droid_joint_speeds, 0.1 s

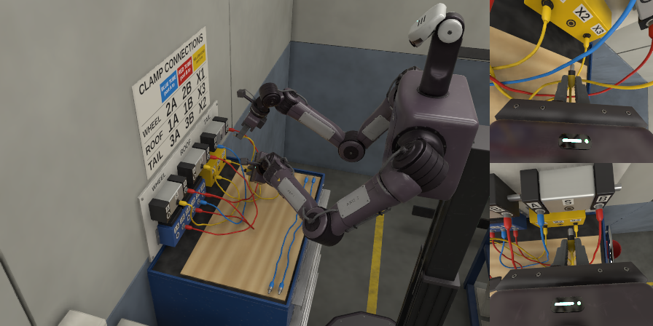R joints 29 -1 2 95 -33 -93 31, 644 -195 225, 50 -1 -86, -2 -100 0, 13. L joints 40 8 -62 75 -20 -35 104, 596 -151 95, 56 -53 -63, -1 -77 64, 12. Torso joints 945. Base. Camera 233 1131 1085, 23 -78 -58, -96 -29 0

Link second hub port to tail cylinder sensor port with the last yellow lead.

[0.20, 0.12, -0.12, -0.42, 0.09, 0.23, 0.02, 1.00, 0.34, -0.43, 0.16, -1.08, -0.10, 0.50, -0.22, 1.00, -0.001, 0.000, 0.000, 0.00]
